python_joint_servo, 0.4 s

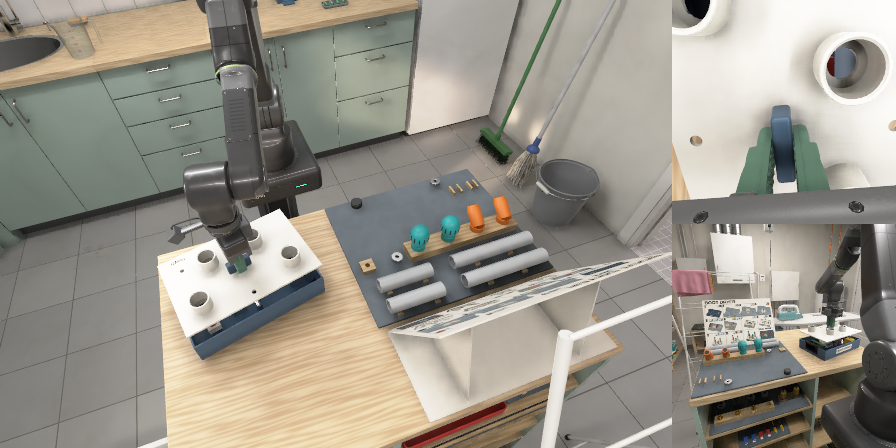R joints 12 35 85 0 60 -115, 530 -165 123, 0 0 -100, -97 -22 0, 14. Torso joints 467. Base. Camera 1084 -108 800, -64 19 -74, 33 94 -5
arm.servo_j([0.205, 0.606, 1.484, -0.001, 1.049, -2.000])
arm.gripper.move(0.014)
torso.move(0.467)
base.move(0.000, 0.000, 0.000)

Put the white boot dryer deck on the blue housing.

arm.servo_j([0.205, 0.628, 1.499, -0.002, 1.012, -1.999])
arm.gripper.move(0.000)
